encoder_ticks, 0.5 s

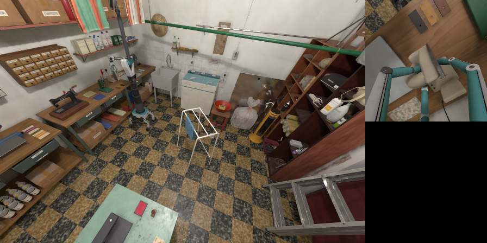R joints 57 51 -57 105 72 -101 30, 566 -301 1037, 0 0 -100, 96 29 0, 26, tips 0 -12 196, 36 17 200, -6 -2 197. Torso joints 513. Base. Camera -1255 1813 2116, 12 -71 -70, -97 -22 5
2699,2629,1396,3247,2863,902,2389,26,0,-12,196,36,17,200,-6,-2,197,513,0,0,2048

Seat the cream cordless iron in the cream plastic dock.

2708,2562,1426,3143,2825,876,2765,11,0,-3,193,8,0,192,12,-6,188,514,0,0,2048
